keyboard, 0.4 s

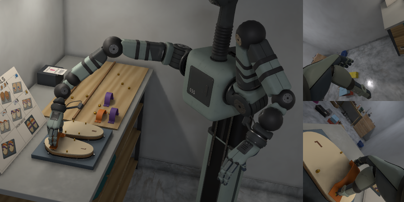R -314 982 1404, -1 100 -2, -17 -3 -98, 71, tips 13 -4 104, 20 79 105, 5 79 105, -8 36 47. L 318 754 965, 0 100 1, 83 -1 56, 81, tips 13 10 103, 18 -89 104, 3 -90 105, -11 -90 102. Base. Camera 1051, 4 48 88, 100 -9 0

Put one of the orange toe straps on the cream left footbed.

R> f4 x15
